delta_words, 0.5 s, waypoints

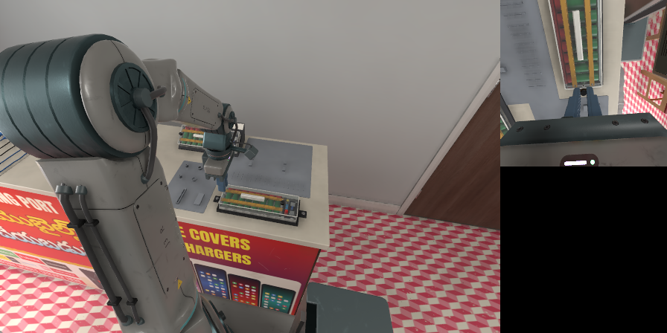R -79 514 481, 0 100 0, -22 0 -98, 11. Base. Head -77 42. Camera 584, 0 68 74, 100 0 0

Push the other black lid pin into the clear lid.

R down 9 away 1 tipaway 0 close 11 B500500500
